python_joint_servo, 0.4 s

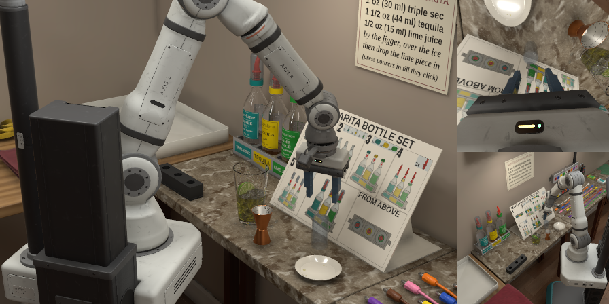R joints 59 17 124 16 33 -64, 312 -360 132, 18 -1 -98, 14 99 1, 52. Torso joints 498. Base. Camera -1195 -640 865, 88 30 -38, 32 -95 0
arm.servo_j([1.035, 0.304, 2.168, 0.272, 0.583, -1.117])
arm.gripper.move(0.052)
torso.move(0.498)
base.move(0.000, 0.000, 0.000)

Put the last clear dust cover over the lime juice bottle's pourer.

arm.servo_j([1.062, 0.311, 2.183, 0.283, 0.560, -1.167])
